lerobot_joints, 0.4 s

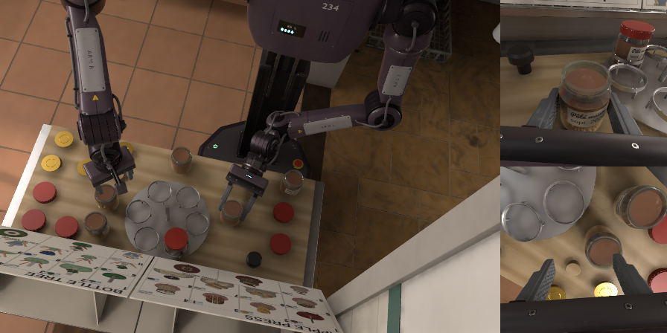R joints 94 62 -117 89 -66 2 74, 474 -391 1002, 0 0 -100, 67 -74 0, 73. L joints 15 12 -86 79 57 -25 -152, 460 -77 928, 91 -25 -34, -26 -96 0, 57. Torso joints 902. Base. Camera 953 -112 2227, -44 4 -90, -17 98 13
{"right_j1.pos": 93.6, "right_j2.pos": 62.4, "right_j3.pos": -117.2, "right_j4.pos": 88.9, "right_j5.pos": -65.7, "right_j6.pos": 2.1, "right_j7.pos": 74.4, "right_grip.pos": 66, "left_j1.pos": 15.5, "left_j2.pos": 11.6, "left_j3.pos": -86.2, "left_j4.pos": 79.3, "left_j5.pos": 56.7, "left_j6.pos": -25.1, "left_j7.pos": -151.6, "left_grip.pos": 52, "t1.pos": 901.9, "forward.pos": 0.0, "left.pos": 0.0, "turn_left.pos": 0.0}

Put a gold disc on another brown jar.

{"right_j1.pos": 89.0, "right_j2.pos": 72.3, "right_j3.pos": -118.6, "right_j4.pos": 86.0, "right_j5.pos": -60.2, "right_j6.pos": 1.9, "right_j7.pos": 67.3, "right_grip.pos": 66, "left_j1.pos": 15.5, "left_j2.pos": 11.6, "left_j3.pos": -86.2, "left_j4.pos": 79.1, "left_j5.pos": 56.5, "left_j6.pos": -25.0, "left_j7.pos": -151.5, "left_grip.pos": 40, "t1.pos": 901.7, "forward.pos": 0.1, "left.pos": -0.1, "turn_left.pos": 0.0}
